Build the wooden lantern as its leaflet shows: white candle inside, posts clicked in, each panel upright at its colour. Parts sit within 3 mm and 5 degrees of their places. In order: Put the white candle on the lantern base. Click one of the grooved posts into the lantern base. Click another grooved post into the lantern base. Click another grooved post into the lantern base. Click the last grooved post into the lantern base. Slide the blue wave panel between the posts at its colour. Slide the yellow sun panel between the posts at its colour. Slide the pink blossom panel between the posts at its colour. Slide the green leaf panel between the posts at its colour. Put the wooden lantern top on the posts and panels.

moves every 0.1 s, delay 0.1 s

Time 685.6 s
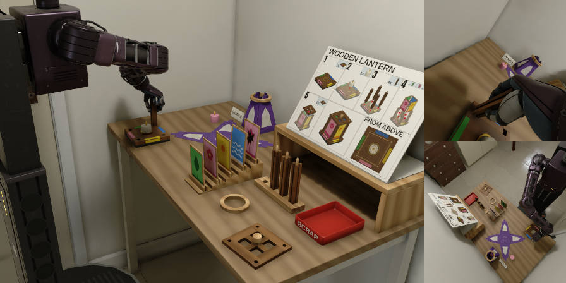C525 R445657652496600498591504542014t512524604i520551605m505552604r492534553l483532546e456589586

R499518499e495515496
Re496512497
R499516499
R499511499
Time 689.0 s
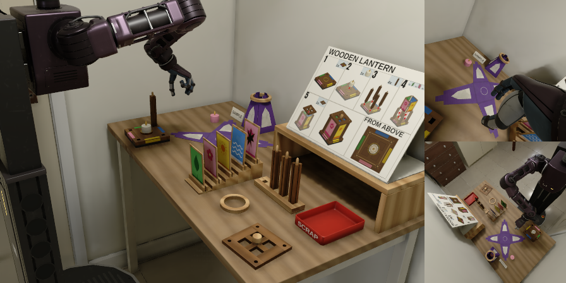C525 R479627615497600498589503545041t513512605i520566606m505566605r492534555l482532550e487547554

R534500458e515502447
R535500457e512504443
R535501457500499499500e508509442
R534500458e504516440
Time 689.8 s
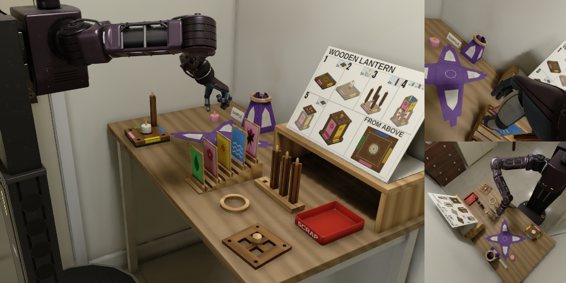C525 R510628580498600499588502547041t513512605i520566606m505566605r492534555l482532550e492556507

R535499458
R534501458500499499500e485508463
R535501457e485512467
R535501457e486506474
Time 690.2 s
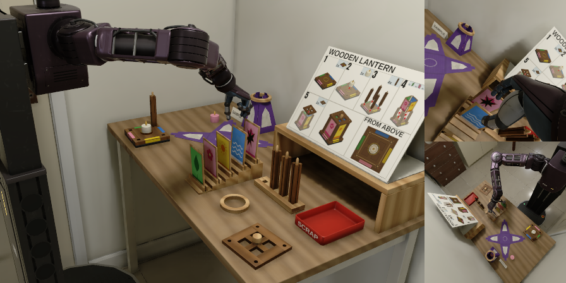C525 R524628565498600499588502548041t513512605i520566606m505566605r492534555l482532550e488558494

R536501457500500499500
R535501458
R534502459500499499500
R531504463
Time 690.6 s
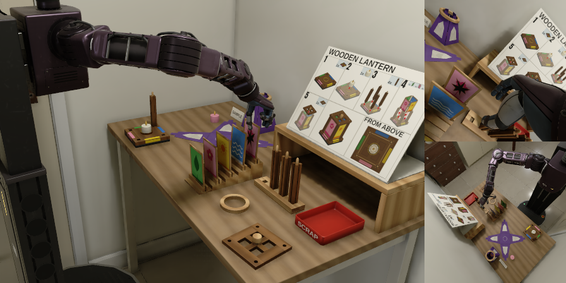C525 R540629547499600500588501548041t513512605i520566606m505566605r492534555l482532550e483560485

R526505468
R520506476
R513506485
R506505492
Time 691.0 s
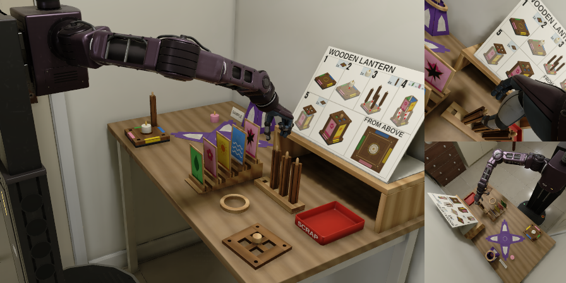C525 R551631535499600500587501549041t513512605i520566606m505566605r492534555l482533550e483562484

R502502497500500499500
hold
hold
hold
hold
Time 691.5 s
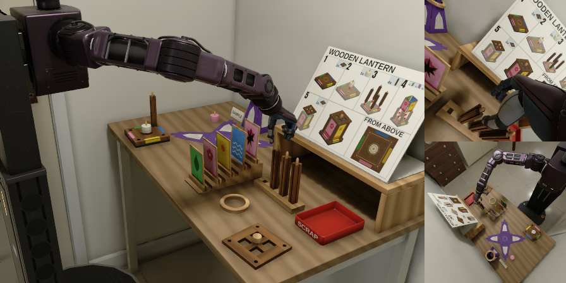C525 R552632534500600500587500549041t513512605i520566606m505566605r492534555l482533550e483562485

hold
R497499502
hold
hold
hold
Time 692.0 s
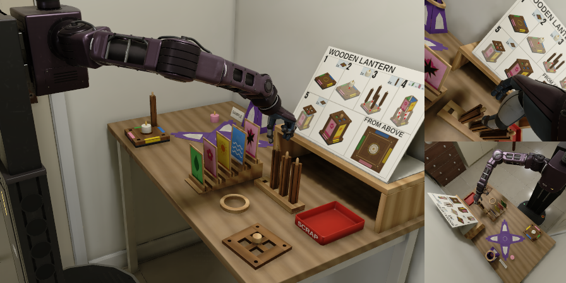C525 R552632534500600500587500549041t513512605i520566606m505566605r492534555l482532550e483562484

R498508501t500505500i500494500m500495500
R498517502499499499500
R498525501t500505500i500494500
R499528501t500505500i500494500m500495501
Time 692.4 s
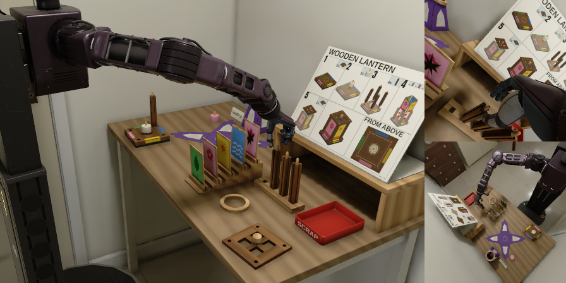C525 R552637534500600499587500550033t513516605i520561606m505562605r492534555l482533550e484563485

R499525501t500505500i500494500m500495501
R499518500t500505500i500494500m500495500
R498509500t500505500i500494500m500494500
Rt500505500i500494500m500494500
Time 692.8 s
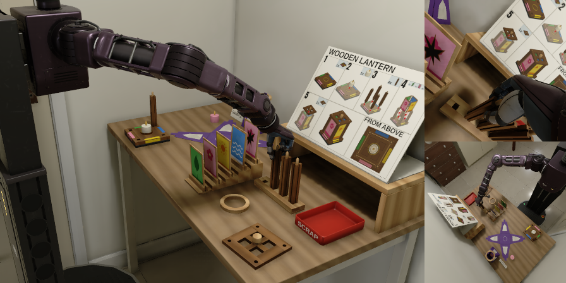C525 R552647534500600499587500550021t513521605i520554606m505557606r492534555l482532550e485567489

R498499501t500505500i500493500m500494500
Rt500500499i500499499m500494499
Rt500506498i499496498m500497498
Rt501514496i499494497m500496497r500500498l500501499
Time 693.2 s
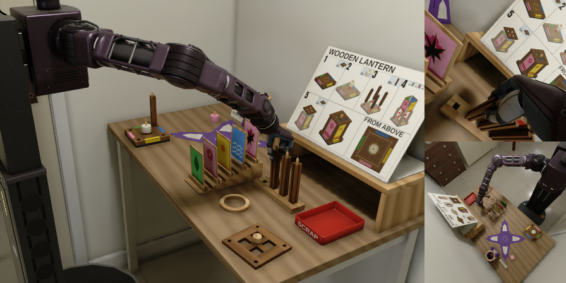C525 R552647534500600499587500550017t513521605i520550606m505551606r492534555l482532550e486568489

Rt502522494i498491497m500494497l501500498
Rt502522493i498490497m499492497r500500497
Rt502520494l501500498
Ri498489496m499491496r499500498l500500498
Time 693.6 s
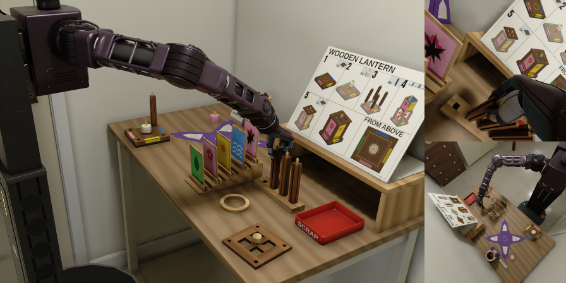C525 R552647534500600499587500550014t513524605i520551606m505552605r492534553l483533548e486568489

Rr499500498l500500498
Rl501499498
Ri499489496
Ri499491497
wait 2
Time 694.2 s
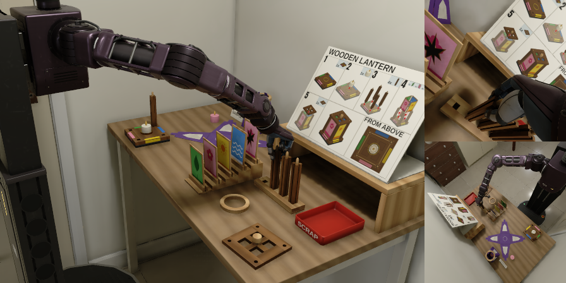C525 R552647534500600499587500550014t513524605i520550606m505551605r491534551l483532546e486568489

hold
hold
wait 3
R499488501
R499476501
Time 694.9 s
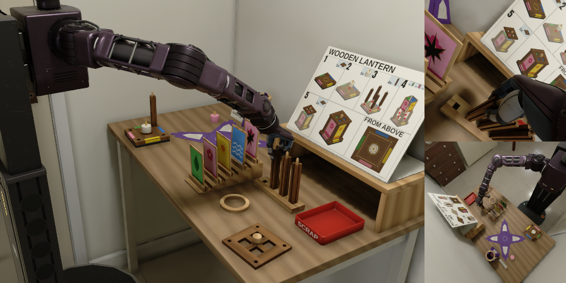C525 R552645534500600499587500550014t513524605i520551606m505551605r491534551l483532545e485567489

R498462501
R497453501
R497446501
R495446503
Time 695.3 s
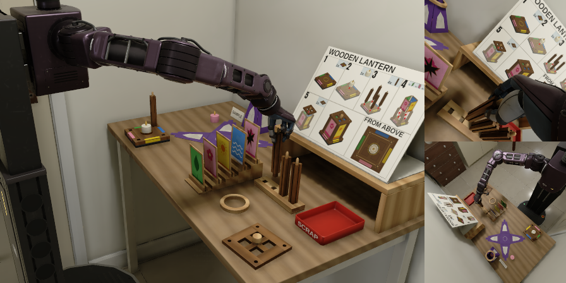C525 R552630534501600499587500550014t513524605i520551606m505551605r491534551l483532545e483563484

R490448509
R484451515
R475459523500498500500
R467469529500495500500
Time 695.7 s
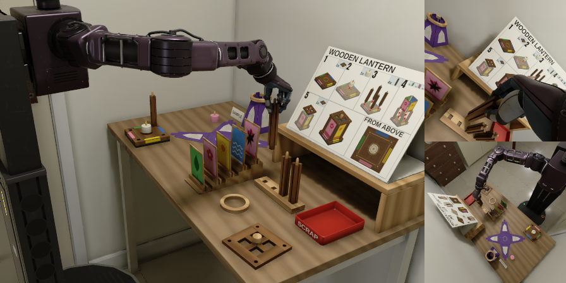C525 R547609538501600499587500550014t513524605i520551606m505551605r491534551l483532545e480558479

R461480534500491501500
R459490536500487501500
R458498537500485500500e502496503
R458504538501484500500e504495506
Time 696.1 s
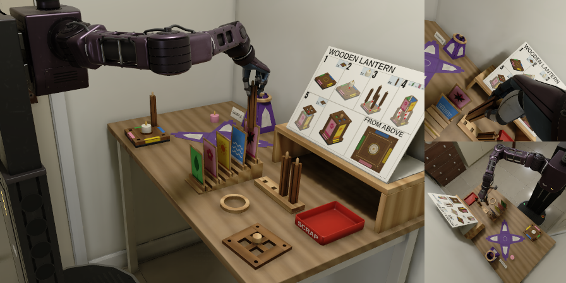C525 R528602553501600499577500564014t513524605i520551606m505551605r491534551l483532545e479556479

R458508538501485501500
R458511537500485501500
R459512536500485500500
R459512536500485500500
